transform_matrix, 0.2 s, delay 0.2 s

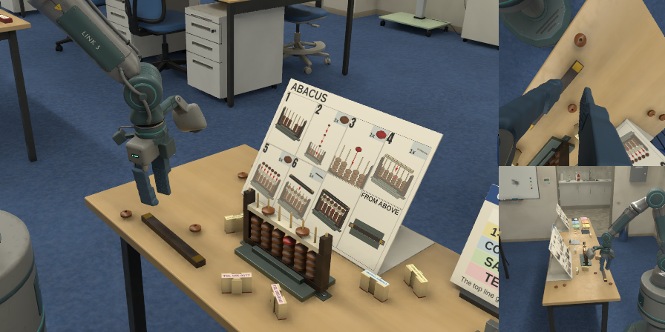R 447 -57 85, 13 8 -99, 83 53 15, 34. Base. Camera 54 -1127 709, 44 78 -45, 87 -49 1
matrix: -0.536 0.834 0.131 0.447 0.844 0.530 0.079 -0.057 -0.004 0.153 -0.988 0.085; gripper: 0.034
base: 0.000 0.000 0.000

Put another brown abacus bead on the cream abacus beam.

matrix: -0.634 0.765 0.116 0.401 0.773 0.626 0.097 0.008 0.002 0.151 -0.988 0.048
base: 0.000 0.000 0.001
